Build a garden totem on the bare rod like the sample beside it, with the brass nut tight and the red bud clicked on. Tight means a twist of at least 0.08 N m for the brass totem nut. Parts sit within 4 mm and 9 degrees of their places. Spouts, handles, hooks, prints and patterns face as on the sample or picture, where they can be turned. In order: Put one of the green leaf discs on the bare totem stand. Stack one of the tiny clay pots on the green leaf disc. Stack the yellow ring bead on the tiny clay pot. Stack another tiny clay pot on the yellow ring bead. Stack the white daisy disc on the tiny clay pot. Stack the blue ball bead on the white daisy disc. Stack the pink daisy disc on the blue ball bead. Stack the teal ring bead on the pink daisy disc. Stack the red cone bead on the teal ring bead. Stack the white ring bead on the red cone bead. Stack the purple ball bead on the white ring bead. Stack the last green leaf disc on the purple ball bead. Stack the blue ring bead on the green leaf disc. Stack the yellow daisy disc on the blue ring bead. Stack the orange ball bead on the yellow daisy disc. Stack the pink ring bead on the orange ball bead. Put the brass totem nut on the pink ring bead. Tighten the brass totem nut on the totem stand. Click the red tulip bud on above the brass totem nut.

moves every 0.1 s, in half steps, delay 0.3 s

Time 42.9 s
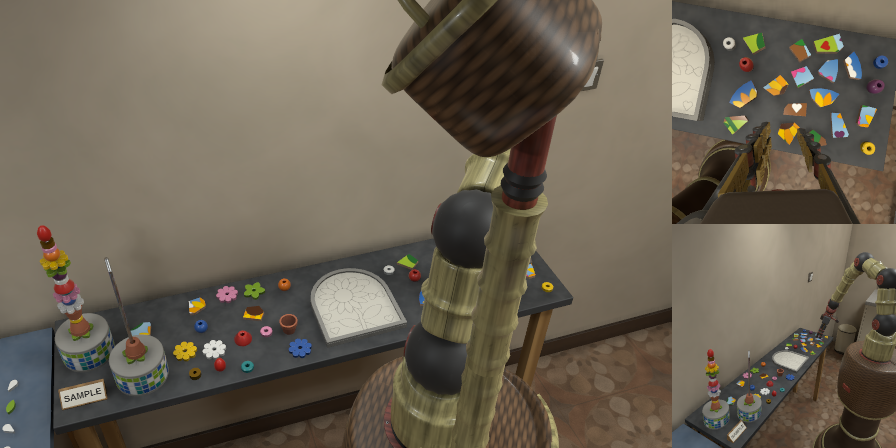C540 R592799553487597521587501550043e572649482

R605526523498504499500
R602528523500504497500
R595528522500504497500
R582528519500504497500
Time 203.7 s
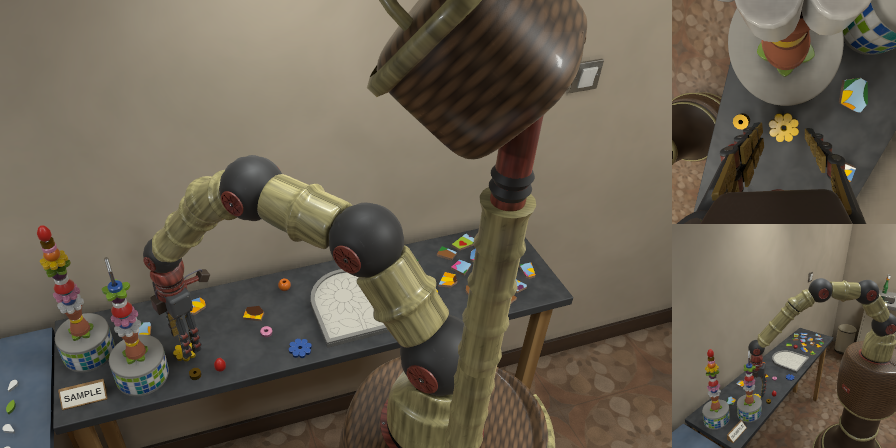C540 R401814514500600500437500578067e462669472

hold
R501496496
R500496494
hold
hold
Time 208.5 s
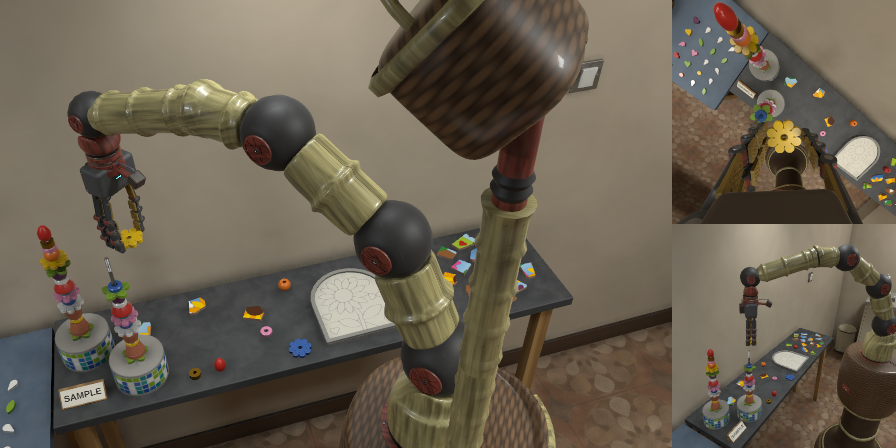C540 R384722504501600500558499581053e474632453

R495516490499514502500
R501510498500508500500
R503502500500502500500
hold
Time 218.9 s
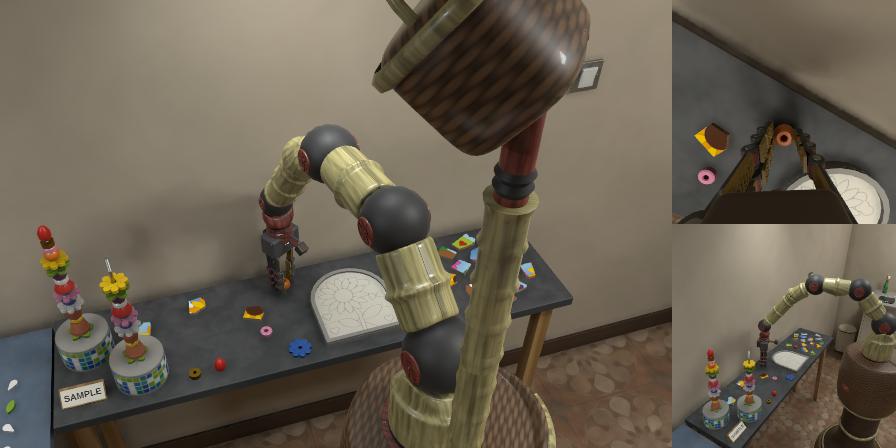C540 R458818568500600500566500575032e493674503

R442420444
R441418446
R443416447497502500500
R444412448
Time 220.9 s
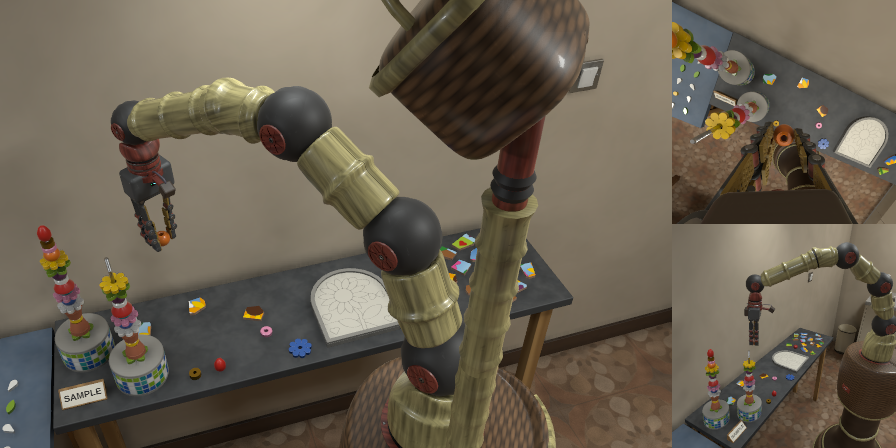C540 R399733516500600500571500570032e482631459

R439470439
R454486455499502502500
R471498469
R488502487
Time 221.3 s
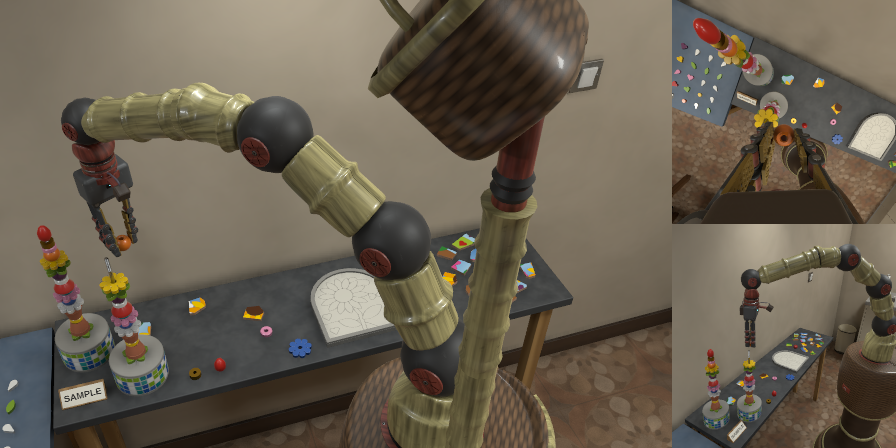C540 R384724502500600500573499568032e475631453

R498498496
hold
hold
hold
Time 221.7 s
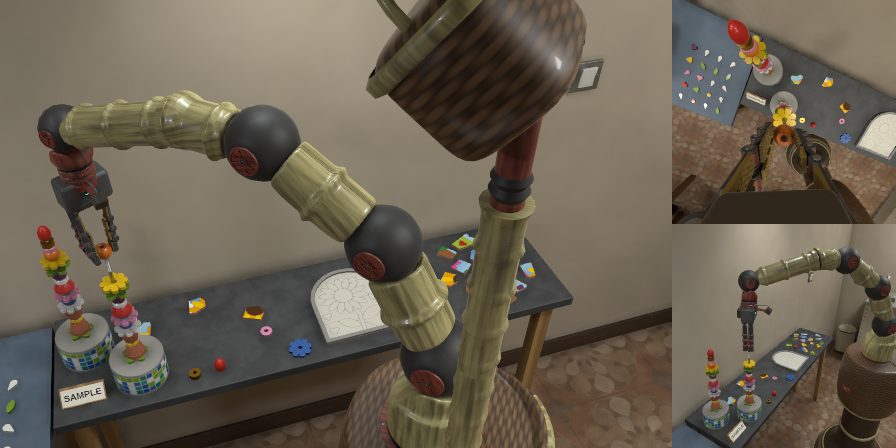C540 R378724496500600500573500568032e471633451

hold
R504498501
hold
hold
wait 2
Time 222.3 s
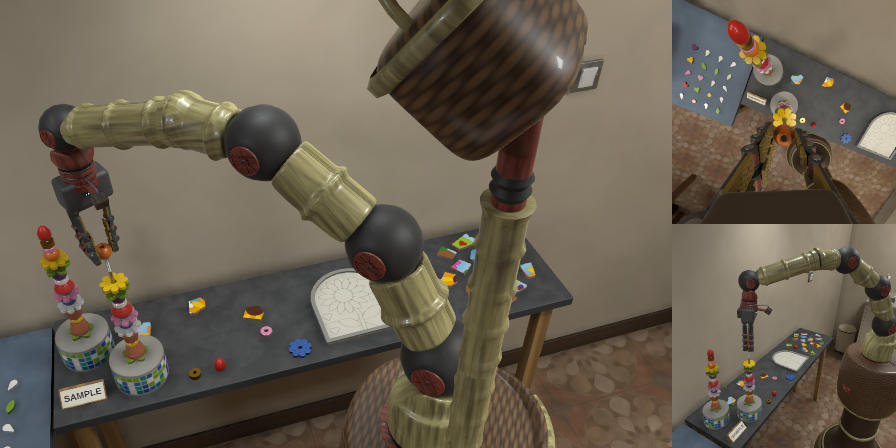C540 R378724496500600500573500568032e471633451

R503498500
R502500501
R502504501
R503504500
R503504500
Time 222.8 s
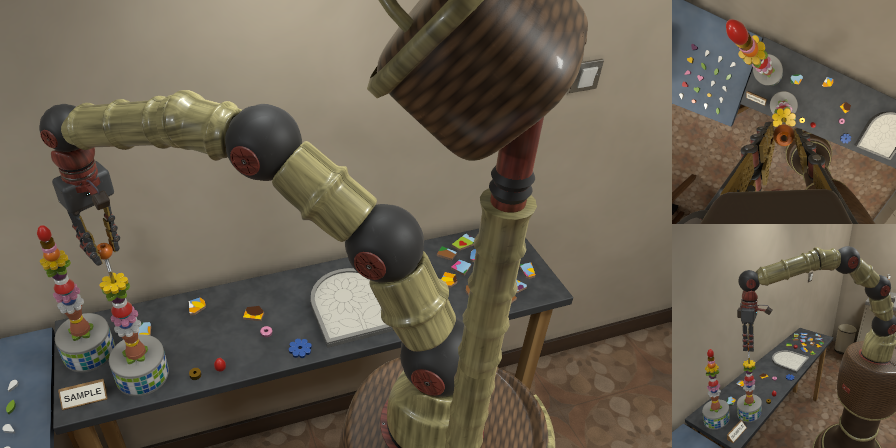C540 R378724496500600500573500568032e471633451

R503504500
R504506498
R504506498
R503504500
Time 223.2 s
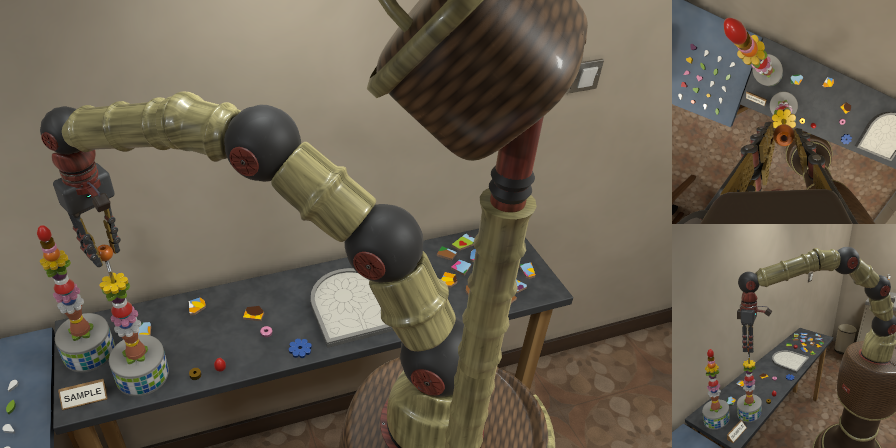C540 R378726497500600500573500568032e471634451

R503504500
R503504500
hold
hold
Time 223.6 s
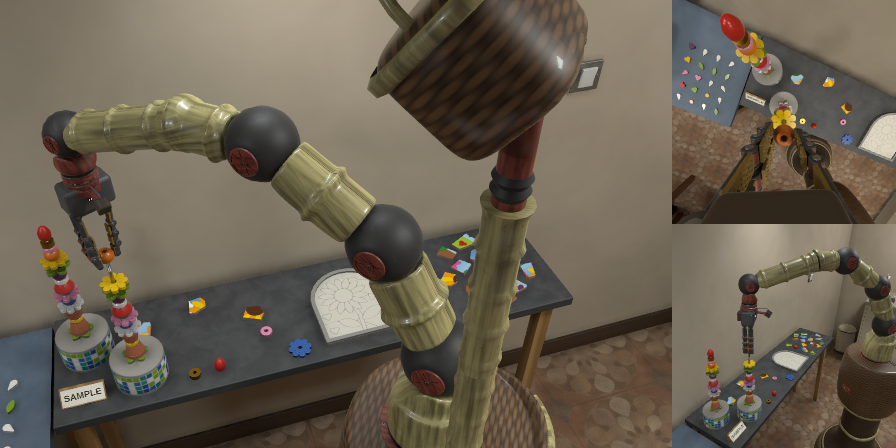C540 R378728497500600500573500568032e471634452

hold
R503516500
R503536500
R503550500
R500546500
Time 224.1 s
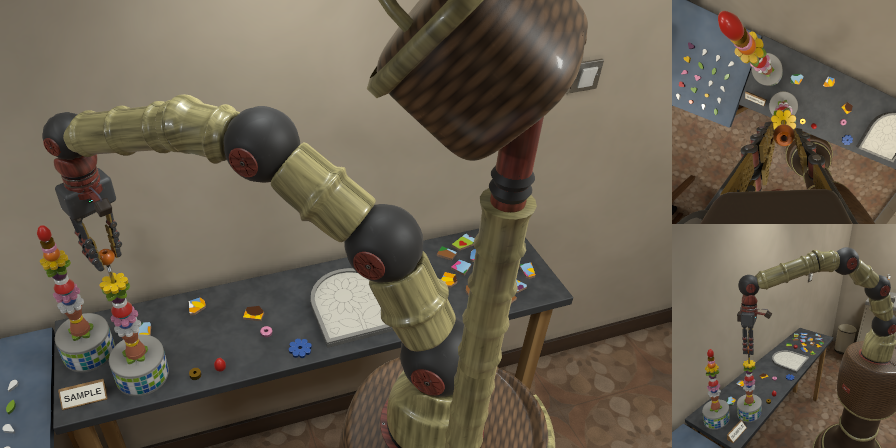C540 R378728497500600500573500568032e470635452

R504536498
R504524498
R504508498
R503500500500500500515
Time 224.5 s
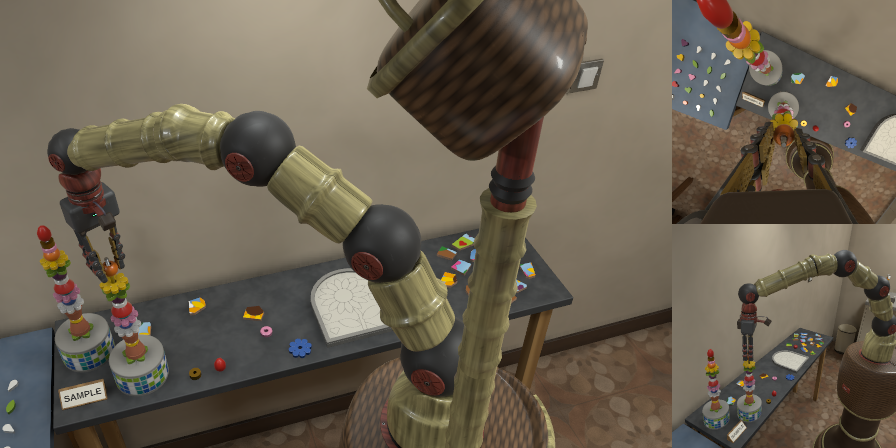C540 R378739497500600500573500568032e468638453

hold
hold
hold
hold
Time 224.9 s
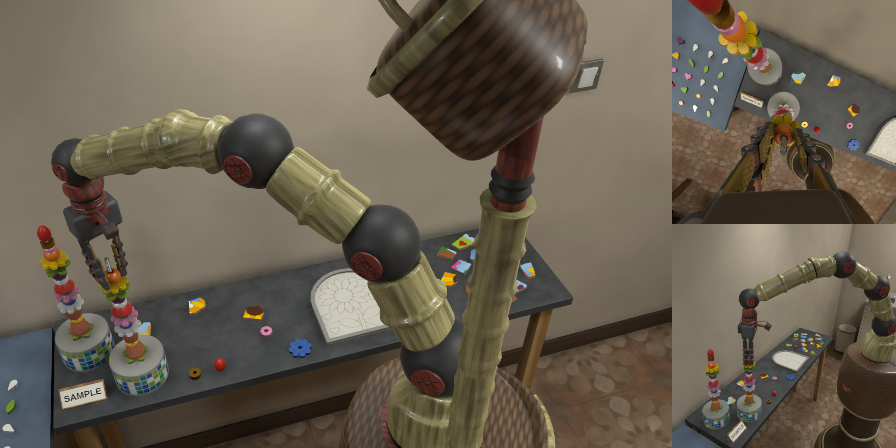C540 R378742497500600500573500568032e468638453

hold
hold
hold
hold
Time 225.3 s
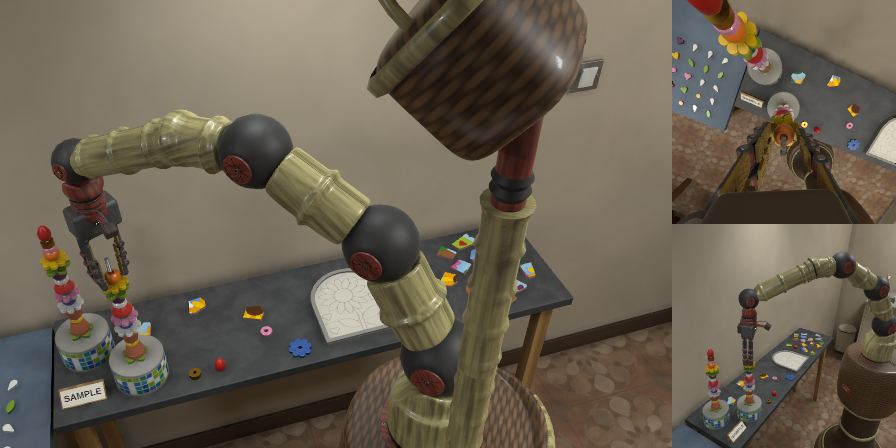C540 R378742497500600500573500568047e468638453

hold
R520488480
R539480462
R546472453
R550480458500500500495
R554504478
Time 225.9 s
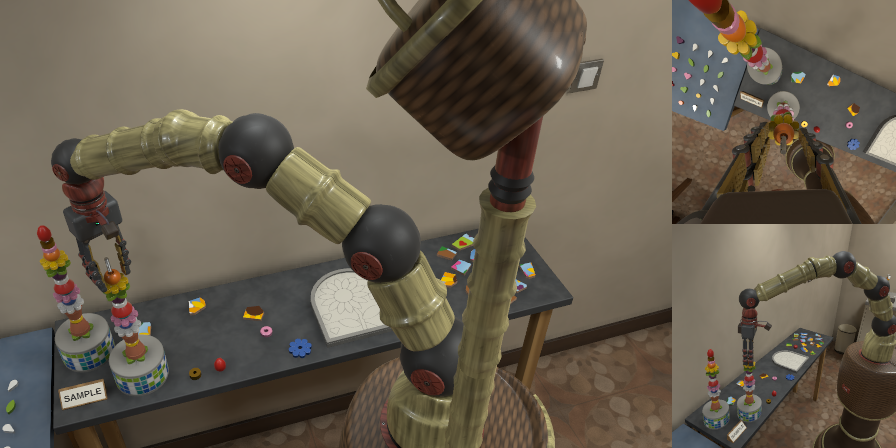C540 R379741495500600500573500568047e469637452

R564532500
R572554521
R579566532
R580572536
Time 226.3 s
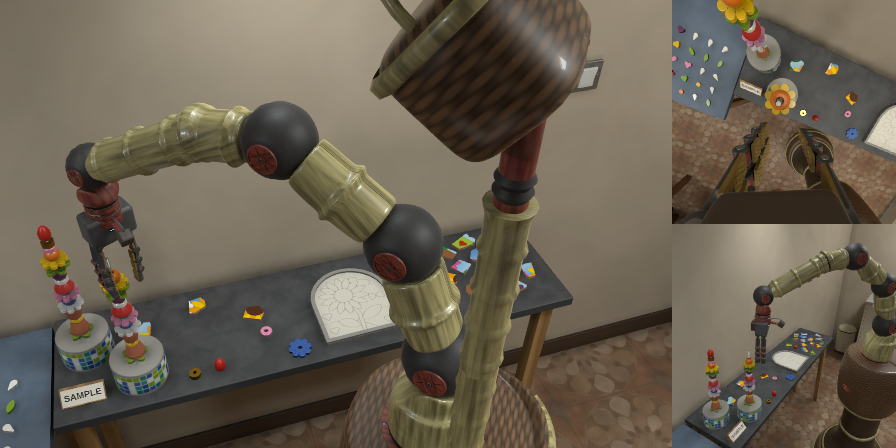C540 R391740487500600500573500568047e480628446

R578572539
R575574539
R571576541
R568576544
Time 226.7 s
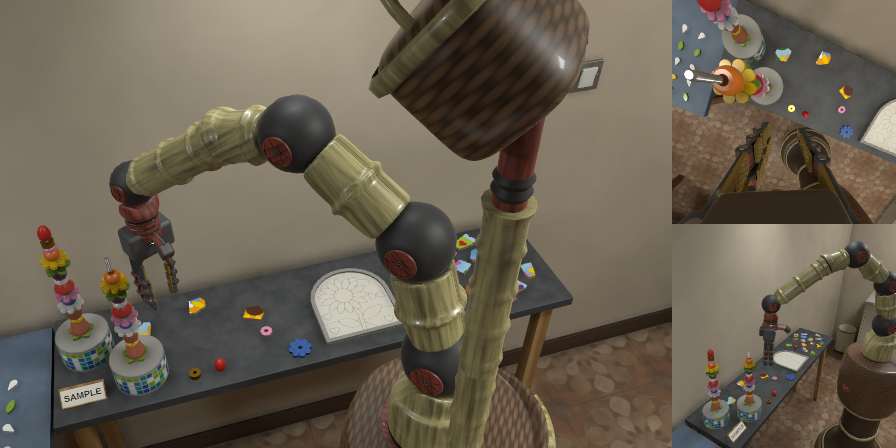C540 R407755494500600500573500568042e485629450

R567578545
R563578550
R559578554
R556578557501502498500
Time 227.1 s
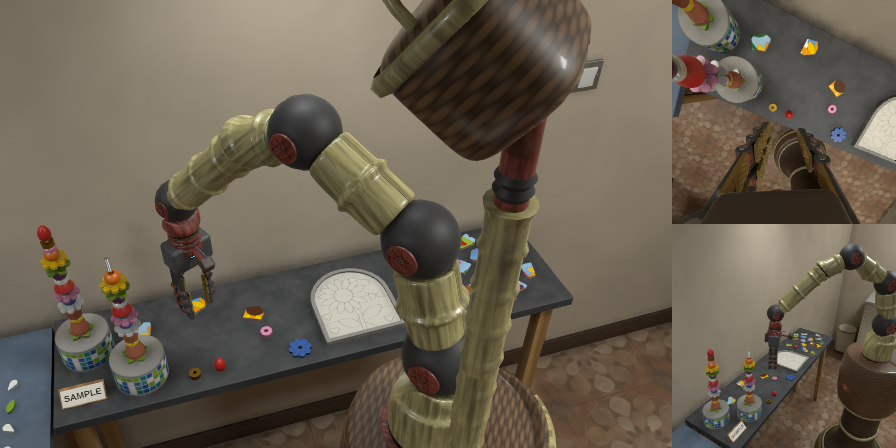C540 R422772503500600500573500568042e486634458

R555578559
R556578554502502501500
R556576552
R554572545
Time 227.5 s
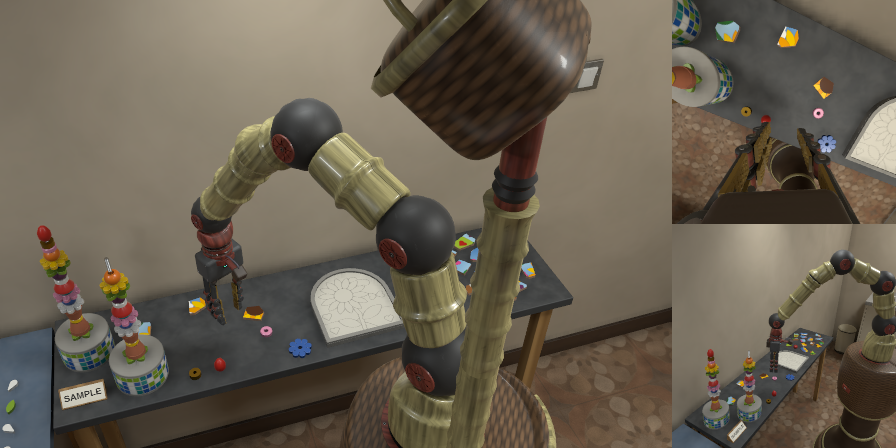C540 R433787513500600499574500568042e485640466

R548568536
R531554525
R519540514
R508518507
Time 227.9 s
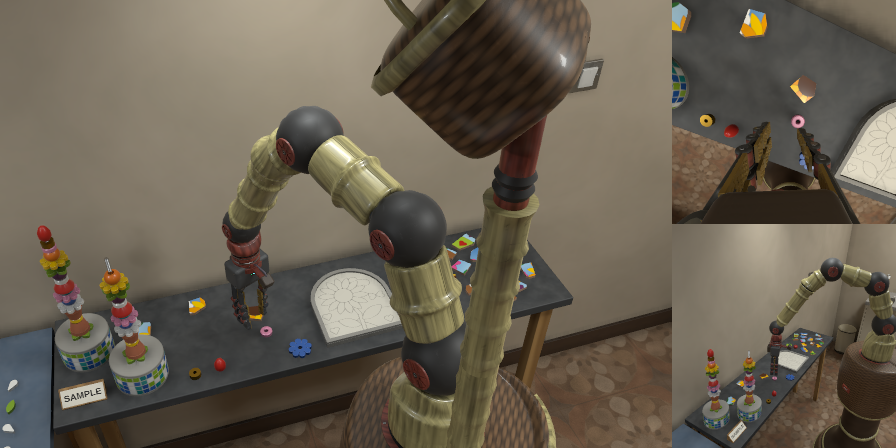C540 R446806526500600499574501567042e486653481

R503504500
hold
hold
hold
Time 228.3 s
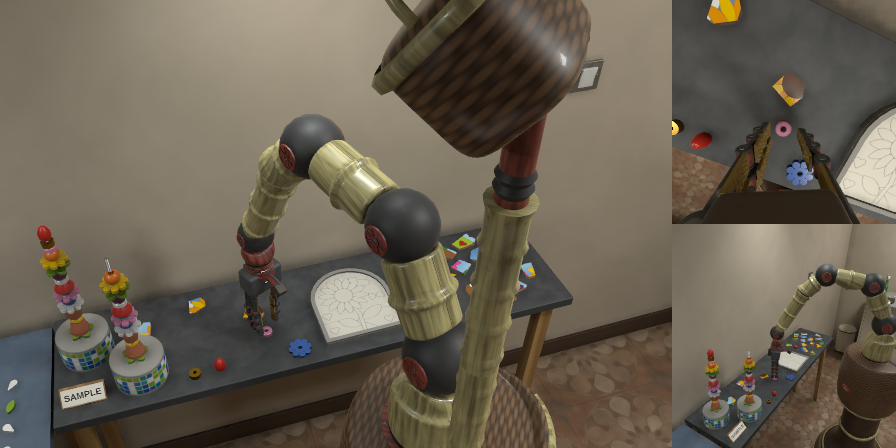C540 R450814529500600500574500567042e486657484

hold
R500494497
hold
hold
hold
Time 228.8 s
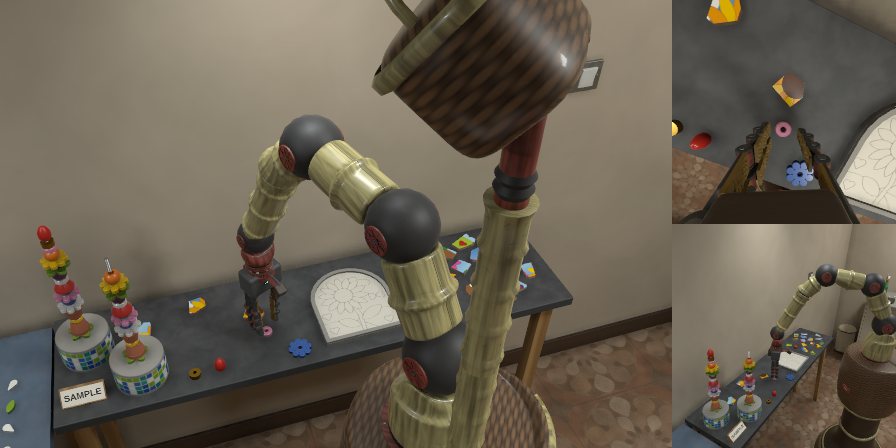C540 R449814529500600500574500567042e486657483

R500516497
R500534497500502500495
R501538496
R501524498
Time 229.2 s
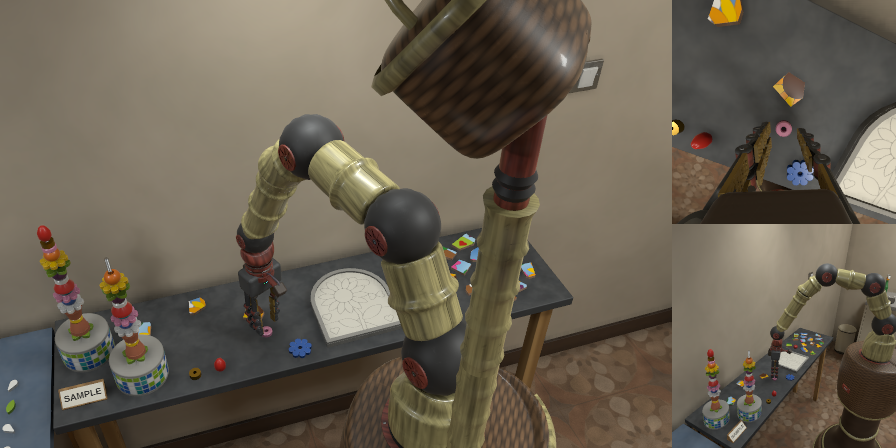C540 R449815529500600500574500567042e486658484

R501510498
hold
hold
R503496497501500498482
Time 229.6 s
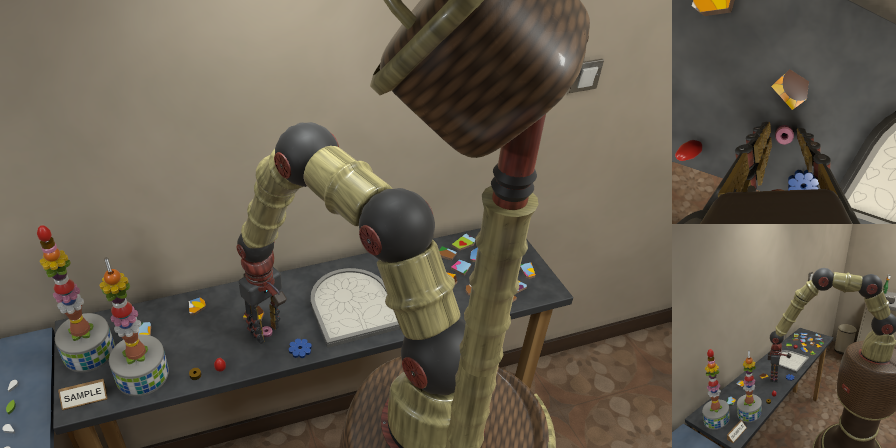C540 R449821528500600500575500566038e484663486

hold
hold
hold
hold
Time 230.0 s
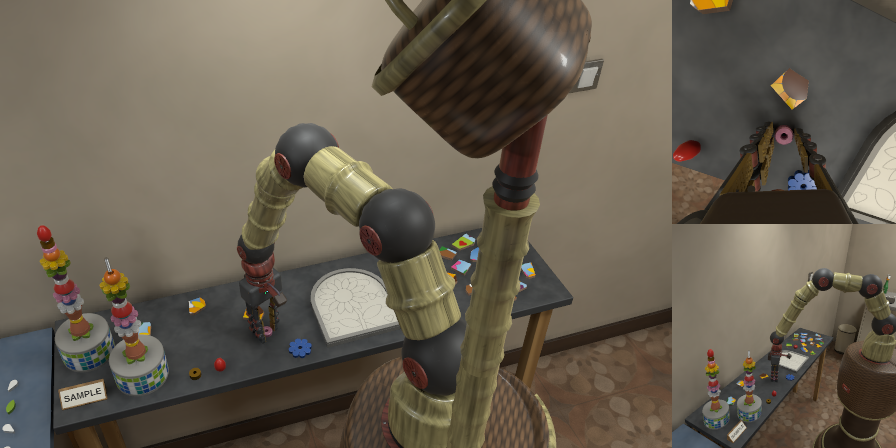C540 R449821528500600500575499566031e484663486

hold
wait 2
R497472497
R493444496
R475422489
